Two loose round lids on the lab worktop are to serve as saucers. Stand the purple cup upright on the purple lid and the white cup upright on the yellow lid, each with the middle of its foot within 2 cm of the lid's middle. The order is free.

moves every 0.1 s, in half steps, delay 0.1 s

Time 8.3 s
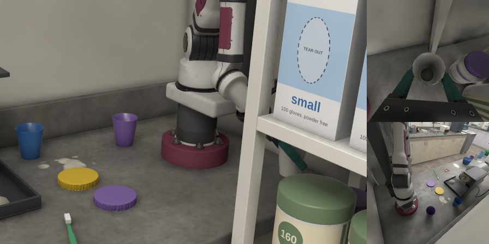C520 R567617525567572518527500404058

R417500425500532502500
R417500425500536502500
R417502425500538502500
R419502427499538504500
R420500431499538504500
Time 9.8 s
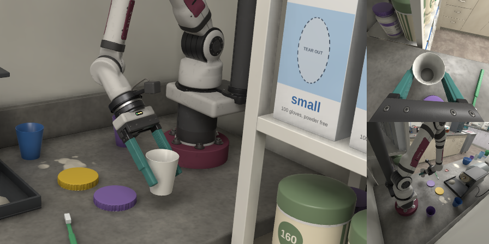C520 R494617495548572451428501430058

R413500549502538502500
R412500555502538502500
R410502559502538502500
R408504561504536502500
R405508562504534502500
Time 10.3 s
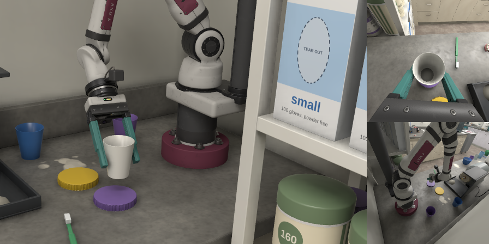C520 R470617511528572437409500460058

R408512561502530500500
R416526556502526500500
R431538548502522502500
R458542529502514502500
R484536512
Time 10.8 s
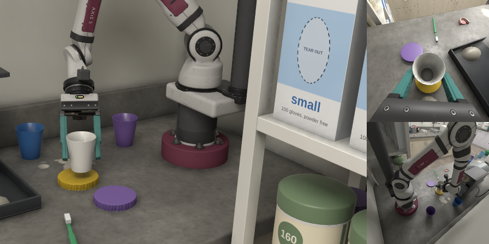C520 R451624524514572432402501480058

R496522503
hold
hold
hold
R500500500502500500522
hold
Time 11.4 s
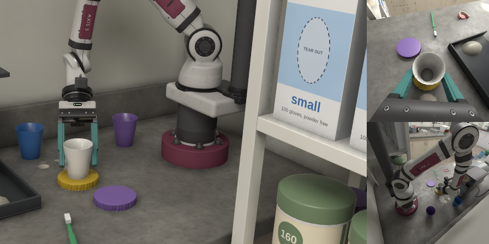C520 R450627524514573433402500480058

hold
hold
hold
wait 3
R498484512
R495464526
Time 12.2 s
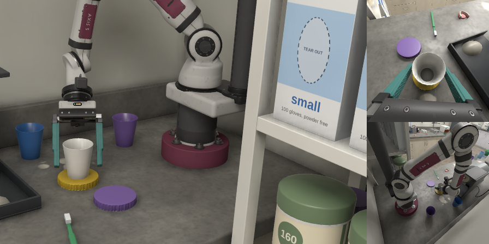C520 R450626525514573433402500480080

R493444539
R494432550498496500500
R500442544498480500500
R508460535500462500500
R516470532502450500500
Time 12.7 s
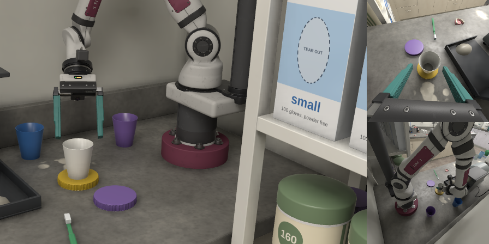C520 R450612535517573434403499475080

R522474533500442500500
R530480532500434498500
R536488533500428498500
R538496531500426500500
R539502529500424500500
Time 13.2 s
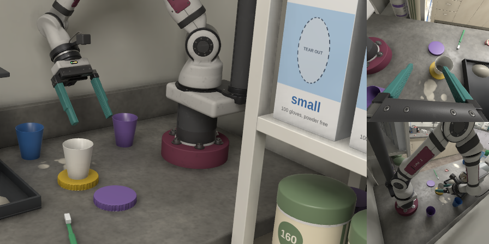C520 R457606544552573456436499423080

R539506527502424500500
R535510529502426500500
R530512532500426500500
R524510535500426500500
R517510539500426500500
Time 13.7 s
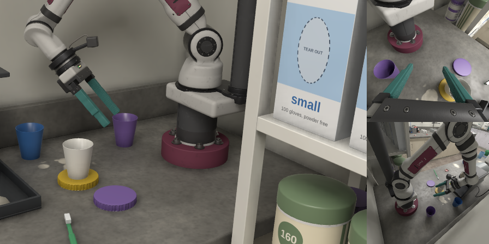C520 R467608553567574500501499400080

R513510542500426500500
R508510545502426500500
R504510545502426502500
R500510546500428502500
R496510548500428500490
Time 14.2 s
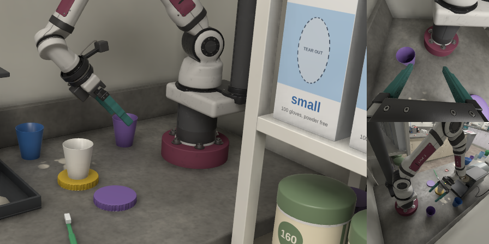C520 R469611565551575543565499424080

R492512549500430500500
R490512549500436502500
R491508541500450502500
R494506530502466502500
R496504516502482500500
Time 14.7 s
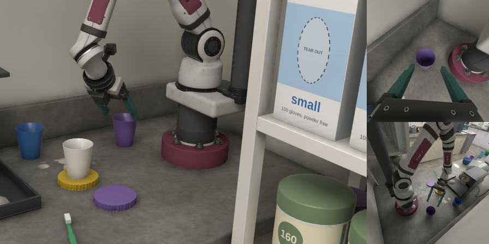C520 R467614577519575563596500471070

R499502506500494500500
hold
hold
R501510506
R504524515
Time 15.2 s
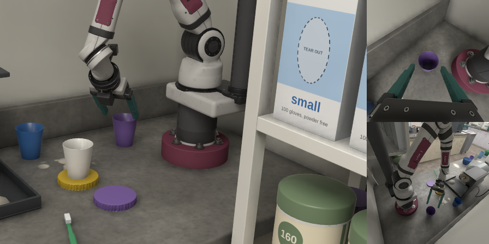C520 R467615578515575564597500477070

R509540525
R510550532
R508550531
R507542527
R505532521
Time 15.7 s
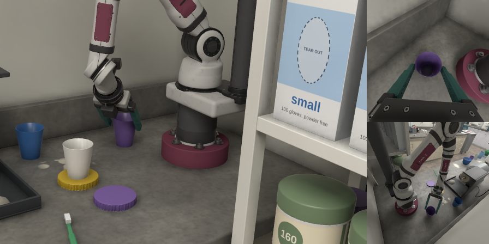C520 R469627586516575565597500476070

R504520513
R501508504
R500502502
hold
R500500500500500500497
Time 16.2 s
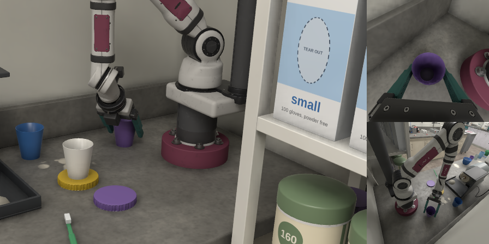C520 R470630589516575564597500476070

R500500500500500500496
hold
R500500500500500500497
hold
R500500500500500500497
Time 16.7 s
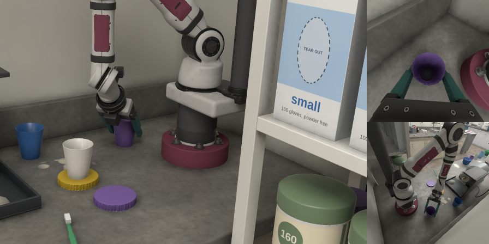C520 R470630589516575564597500476063

hold
R500500500500500500497
hold
hold
R500492500
R500480500
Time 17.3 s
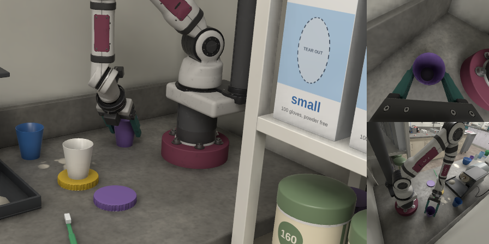C520 R470630589516575564597500476058

R500466500
R500454500
R500452500
R500462500
R502478502
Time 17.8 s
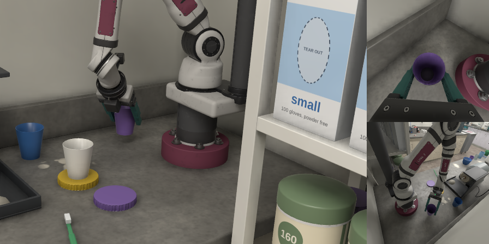C520 R470620588515575564597500477058

hold
R500498500
hold
hold
R500496482500494500500
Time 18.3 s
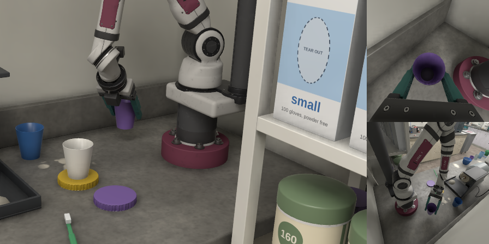C520 R470618588516575564597500476058

R501492462500486500500
R501492442500478500500
R499490431500470500500
R499490429500466500500
R498490433498464498500
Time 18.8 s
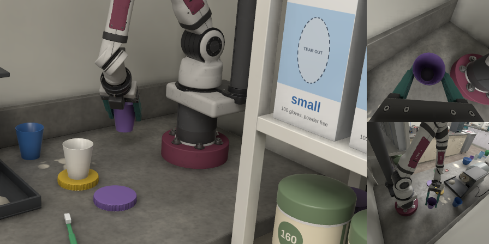C520 R470615575502574567600501496058

R498490435498464498500
R500492439498464500500
R499492441498464500500
R497492443498464498500
R497492445498464498500
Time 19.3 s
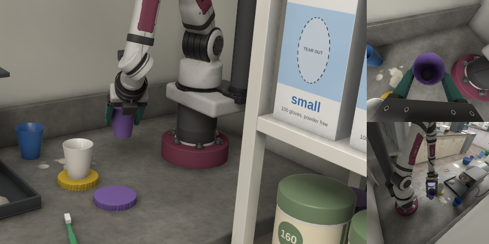C520 R470613558479574564595500530058

R499492445498464500500
R499492443498464500500
R497494443500462498500
R497494445500462498500
R499494443498464500500
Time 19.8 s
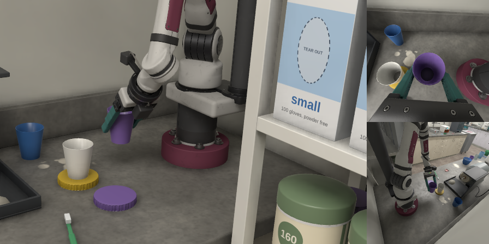C520 R469611543459574553579499561058

R499494441498464500500
R499496441500462500500
R499498441500462500500
R502500440498464500500
R502504436498464498500
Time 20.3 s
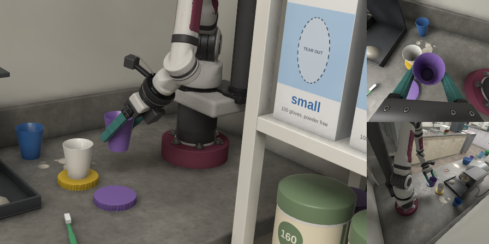C520 R469609529445574538557500582058

R502510434500464500500
R502522434500462500500
R502536438498464500500
R500554454498466500500
R500564472498470500500
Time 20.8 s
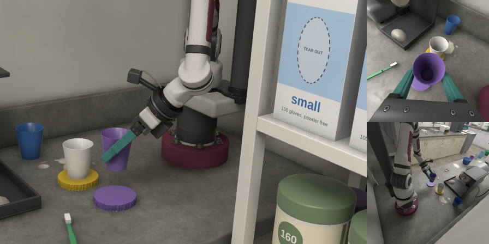C520 R469616510435574516523499597058

R502556488498482498500
R502540496
R502522500
hold
hold
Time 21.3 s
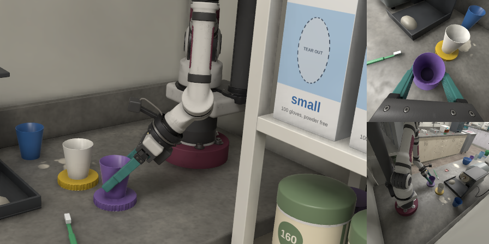C520 R469627508434575508512500599058

hold
R498500500500500500523
hold
hold
hold
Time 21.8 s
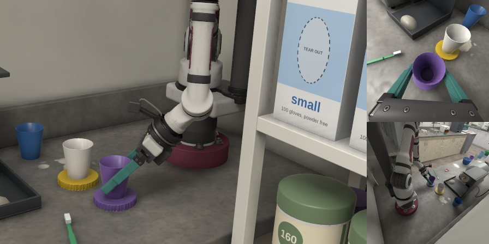C520 R469627508434575508512500599078

hold
hold
R506492501
R514482500
R525466497
R535448496
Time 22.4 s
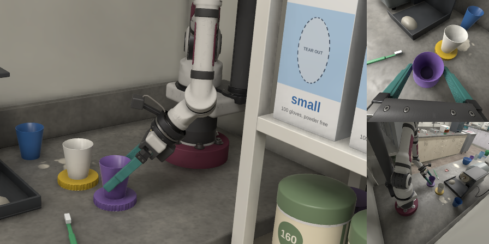C520 R472623507434575508512500599080

R541434495
R543426493
R541428495
R535432496
R529444498
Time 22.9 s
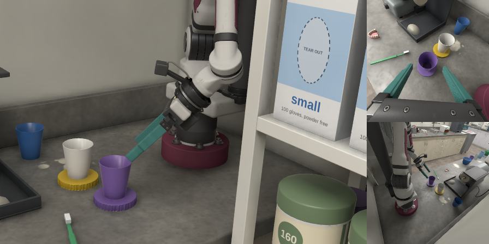C520 R483604506434575507511500599080

R521460497
R510476497
hold
R500498500
hold
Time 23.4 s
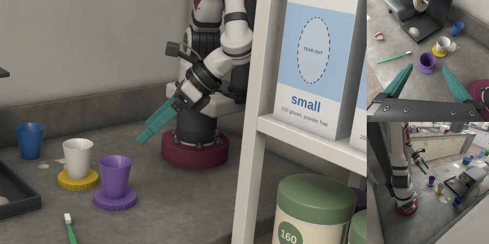C520 R486598506434575508512500599080

hold
hold
hold
hold
hold
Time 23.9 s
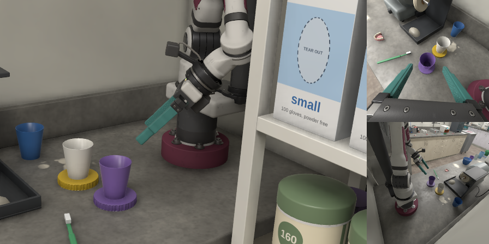C520 R486598506434575508512500599080

hold
hold
hold
hold
hold
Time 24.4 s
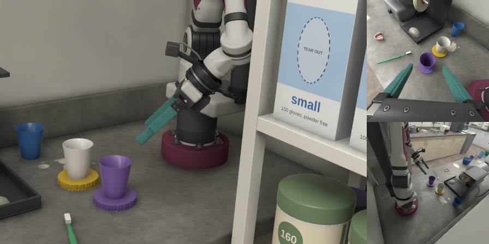C520 R486598506434575508512500599080

done
